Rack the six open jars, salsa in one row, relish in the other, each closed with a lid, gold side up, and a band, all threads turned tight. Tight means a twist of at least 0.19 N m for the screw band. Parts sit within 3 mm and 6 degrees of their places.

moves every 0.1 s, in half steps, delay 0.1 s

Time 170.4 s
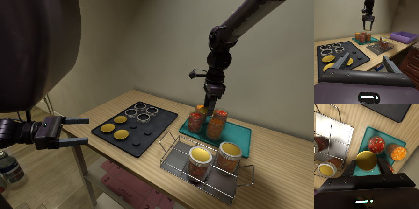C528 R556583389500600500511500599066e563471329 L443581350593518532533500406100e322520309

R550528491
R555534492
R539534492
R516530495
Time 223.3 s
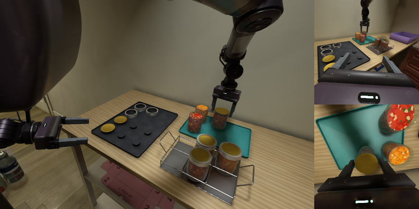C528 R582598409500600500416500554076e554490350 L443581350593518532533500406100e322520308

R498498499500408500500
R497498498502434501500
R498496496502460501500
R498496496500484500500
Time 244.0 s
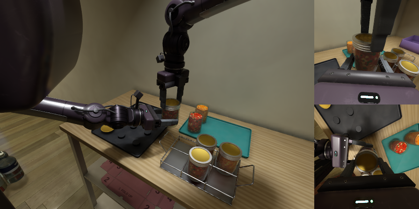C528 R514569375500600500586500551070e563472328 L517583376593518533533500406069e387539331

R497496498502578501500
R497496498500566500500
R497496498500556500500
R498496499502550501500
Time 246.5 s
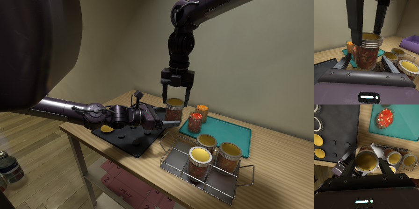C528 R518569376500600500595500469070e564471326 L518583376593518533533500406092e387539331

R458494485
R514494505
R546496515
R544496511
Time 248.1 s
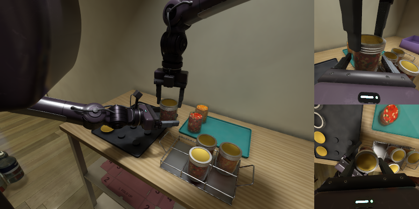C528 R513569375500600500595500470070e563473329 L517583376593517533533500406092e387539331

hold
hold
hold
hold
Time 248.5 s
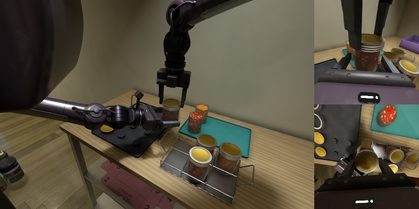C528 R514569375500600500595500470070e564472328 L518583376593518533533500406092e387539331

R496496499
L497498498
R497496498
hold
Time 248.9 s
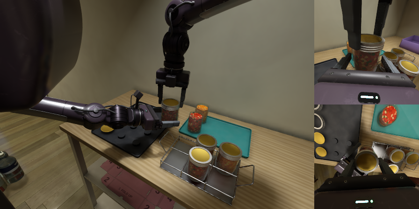C528 R514569375500600500595500470070e563472328 L517583376593518533533500406092e387539331

hold
hold
L498498496500500500465
hold
R500496497
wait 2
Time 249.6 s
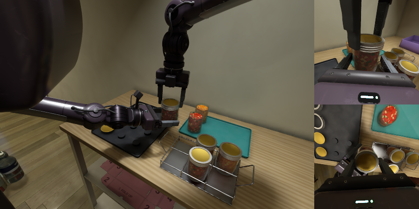C528 R514569375500600500595500470070e563473328 L517583376593518533533500406078e387539331

L500496497
hold
hold
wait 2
R497496498500508500500
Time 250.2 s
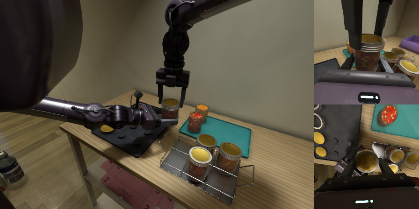C528 R514569375500600500595500470070e563473328 L517583377593518533533500406069e387539331

R497496498500514500500
hold
R497498498503508500500
hold
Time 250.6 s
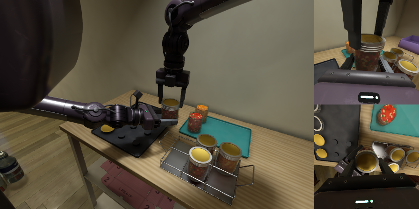C528 R514569375500600500594500466070e563473329 L517583376594517531531500405069e387539331

R497496498500506500500
hold
hold
L498498499502496501531
hold
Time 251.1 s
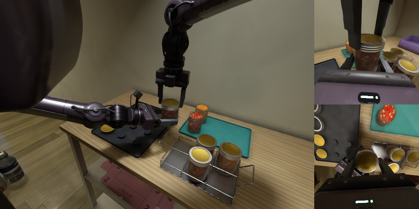C528 R514569375500600500594500466070e563473329 L517583376594517530531500405069e387539331

hold
hold
hold
R500498497500502500500
L497498498500498500500
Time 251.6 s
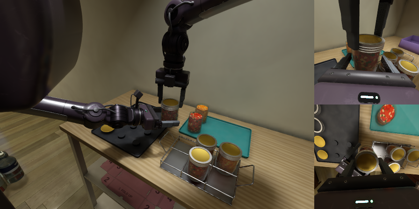C528 R514569375500600500593500464070e563473329 L517583376593518532532500405099e387539331

R498496496
hold
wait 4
L500498497
L501498496
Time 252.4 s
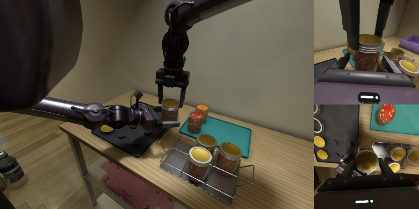C528 R514569375500600500593500463070e563473329 L517583376593518532533500406100e387539331

hold
hold
hold
R503492492500498500500 L479498491
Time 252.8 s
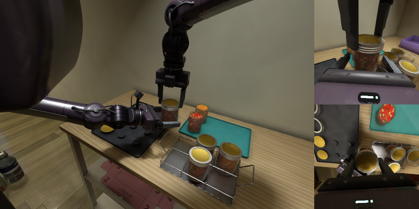C528 R514569375500600500593500463070e563473329 L518583376593518532533500406100e387539331

R509490485500494500500 L457498484e456502504
R518492471500490500500 L428496472e427502499
R527494458500488500500e504474450 L405494462e405500489
R541494443501486498500 L385496456e391494481
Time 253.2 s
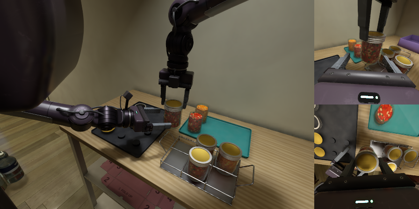C528 R517568371500600500595500468070e564470325 L506582372593518532533500406100e377540331

R551496431501482498500 L376496452e385484472
R565496416500482500500 L373496452e387476466
R575496406500482500500 L373496452e393468462
R579496404498482499500 L373496452e396460458
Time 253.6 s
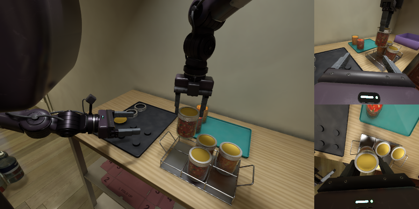C528 R530568355500600500598501481070e562458306 L478582363593518533533500406100e351536325

R578496406498482499500 L374496453e405452452
R568496416500482500500 L385498459e420450453
R559496427498482499500 L400498466e435454457
R548496441498482499500 L427498474e454466467
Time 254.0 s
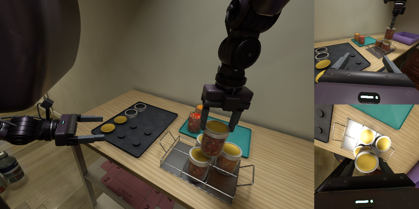C528 R546568335500600500600501495070e552444286 L452581353593518533533500406100e329526314

R538496454501482498500 L453498482e473476479
R524498468501482498500 L477500490
R514502478498484499500
R504512488498484499500
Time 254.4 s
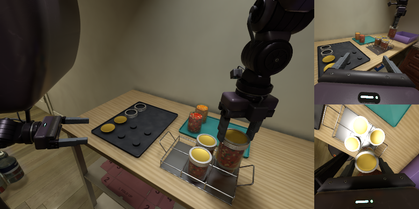C528 R553568327500600500600500508070e546440281 L443581350593518532533500406100e322520309

R498522496500482500500
R498532499500486500500 L498498499
R498542499500490500500
R497552498500492500500
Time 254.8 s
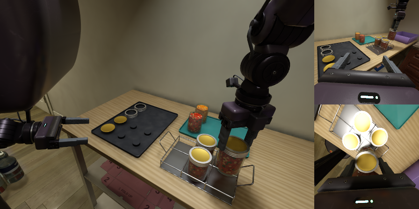C528 R554575326500600500598500520070e550442284 L443581350593518532533500406100e322520309

R497560498e532546527
R498558496e527546524
R498550496
R497540498
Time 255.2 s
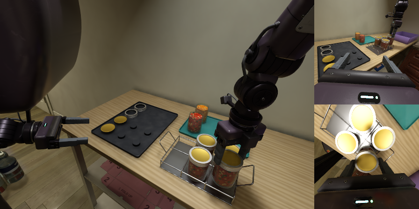C528 R554589326500600500598500522070e556452290 L443581350593518532533500406100e322520309

R498530499
R497518498
R498510496
hold
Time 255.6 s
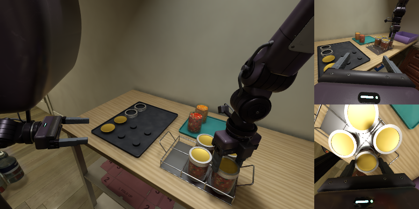C528 R554596326500600500597500522070e560457295 L443581351593518532533500406100e322520309

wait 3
R500498497
R502498497
hold
hold
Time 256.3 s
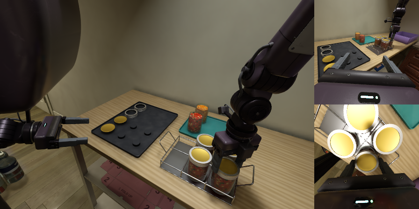C528 R554596326500600500598500522070e560458296 L443581350593518532533500406100e322520309

hold
R498500496500500500518
hold
hold
hold
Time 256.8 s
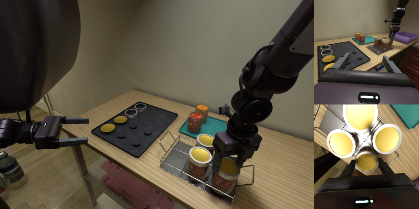C528 R554596326500600500598500522070e560458296 L443581350593518532533500406100e322520309

hold
hold
R498490499
R497472500
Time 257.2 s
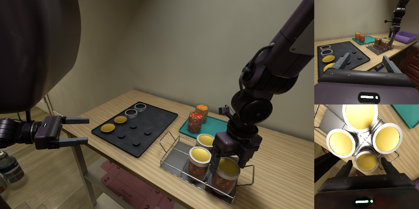C528 R554596326500600500598500522088e560458296 L443581350593518532533500406100e322520309

R492450504500496500500
R481426515500492500500
R460424535500482500500e480464477
R435446561500466500500e501496508
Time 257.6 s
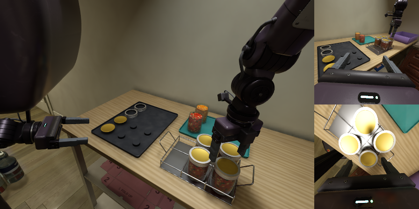C528 R551584329500600500596500527088e556451291 L443581350593518532533500406100e322520309

R416476582500452500500
R409506591500446500500
R409526591500446500500
R409530589500448500500
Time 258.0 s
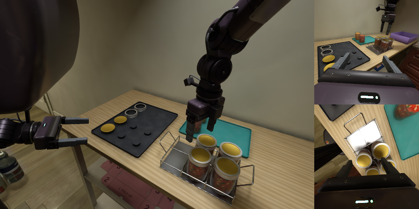C528 R533581347500600500580500560088e560455301 L443581350593518532533500406100e322520309

R407528587500448500500
R408526586502446501500
R407526587502446501500
R407528587501448498500
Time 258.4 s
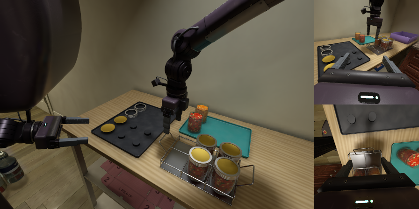C528 R514587368499600500549501587088e564474327 L443581351593518532533500406100e322520309

R407528587501446498500e448570616
R409528589500446500500e437558608
R414526585502448501500
R423528570500448500500
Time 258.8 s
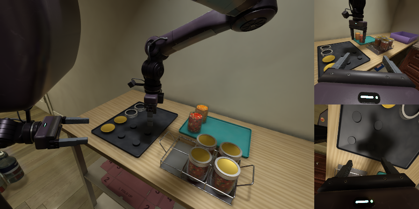C528 R494594388500600500510500599088e553490353 L443581351593518532533500406100e322520309

R444528550500454500500
R472532524502466501500
R492528504503480500500
hold
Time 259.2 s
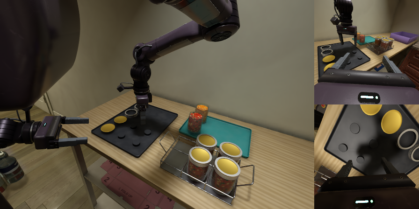C528 R484601398500600499479501598088e541497365 L443581351593518532533500406100e322520309

hold
hold
R498500499
hold
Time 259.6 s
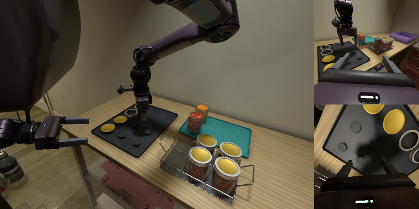C528 R484602398500600500478500598088e541498365 L443581350593518532533500406100e322520309

hold
hold
B502502500
B509510500
B520522500
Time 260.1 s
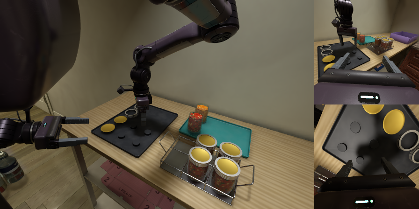C528 R484602398500600500478500598088e540498365 L443581350593518532533500406100e322520309

B529532500
B535538500
B536540500
B532537500
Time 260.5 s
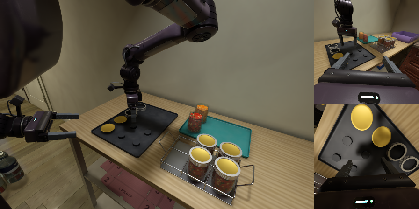C528 R469602406500600500478500598088e525498374 L428581359593518532533500406100e307520318

B525529500
B516517499
B506506499
hold
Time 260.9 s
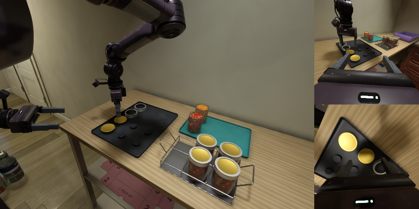C528 R452602416501600500478500598088e511498382 L411581368593517532533500405100e291520327

hold
hold
hold
hold
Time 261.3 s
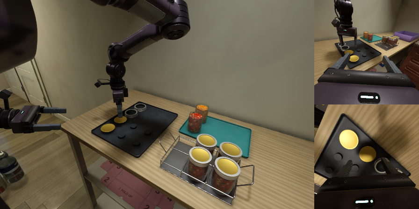C528 R455602414500600500479500598088e511498382 L414581367593518532533500405100e292520327

hold
hold
hold
hold
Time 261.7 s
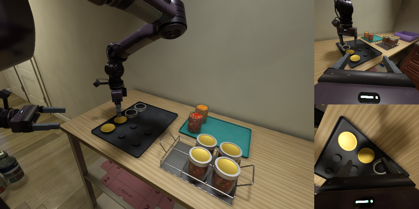C528 R453602415500600500478500598088e510498382 L412581368593517532533500405100e291520327

R501512498
R498526499
R500540497
R502548497
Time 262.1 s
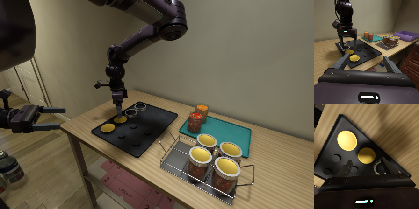C528 R454605415500600500478500598088e509499383 L413581368593518532533500405100e291520327

R501540498
R500528497
R500514497
hold
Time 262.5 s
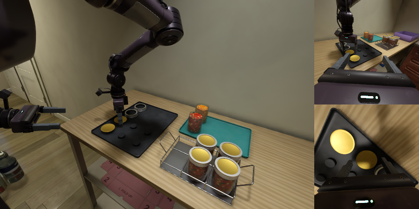C528 R454614415500600500478500598088e507503383 L413581368593518532533500405100e291520327

hold
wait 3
R500496500
hold
hold
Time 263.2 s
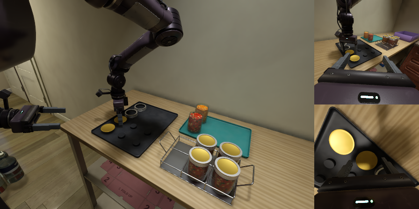C528 R454615415500600500478500598088e507503383 L413581368593518532533500405100e291520327

R500500497500498500500
hold
R500498497500500500476
hold
hold
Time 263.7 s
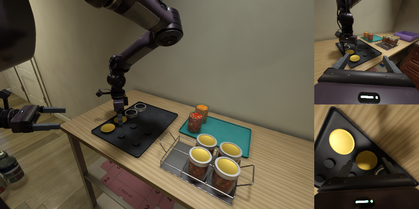C528 R454615415500600500478500597088e507503383 L413581368593518532533500405100e291520327

hold
hold
hold
hold
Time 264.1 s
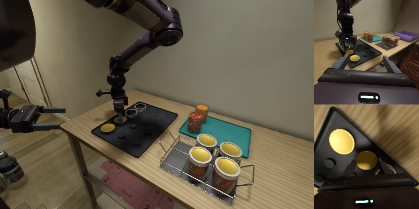C528 R454615415500600500478500597066e507503383 L413581368593518532533500405100e291520327

hold
R500492497
R501476498
R507456498
R514438495
R533424493500504500500
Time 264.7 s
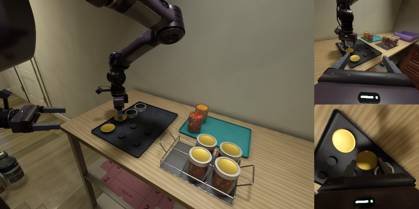C528 R455610415500600500478500597066e509501382 L413581368593518532533500405100e291520327

R560418488500506500500
R585430485500508500500
R605450482500510500500
R614466480500510500500
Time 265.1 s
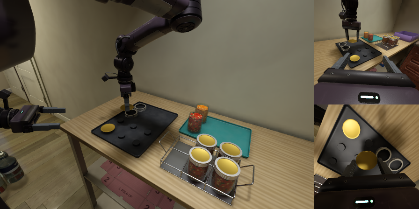C528 R467593413500600500482500598066e520491373 L413581368593518532533500405100e291520327

R617474479500510500500
R617478479500510500500
R620480479498510499500
R617480479498510499500
